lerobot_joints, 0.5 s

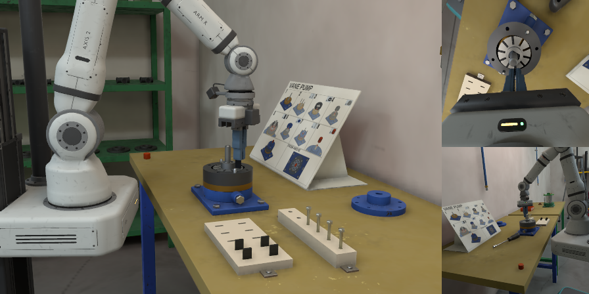R joints -6 7 127 0 46 44, 436 38 122, 0 0 -100, 62 79 0, 3. Torso joints 435. Base. Camera 352 -1056 368, 3 98 -20, 100 -3 0
{"j1.pos": -5.8, "j2.pos": 7.2, "j3.pos": 127.2, "j4.pos": -0.2, "j5.pos": 45.8, "j6.pos": 44.2, "grip.pos": 2, "t1.pos": 435.4, "forward.pos": 0.0, "left.pos": 0.0, "turn_left.pos": 0.0}

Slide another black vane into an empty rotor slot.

{"j1.pos": -5.8, "j2.pos": 8.2, "j3.pos": 127.9, "j4.pos": -0.2, "j5.pos": 44.2, "j6.pos": 44.2, "grip.pos": 0, "t1.pos": 435.4, "forward.pos": 0.0, "left.pos": 0.0, "turn_left.pos": 0.0}
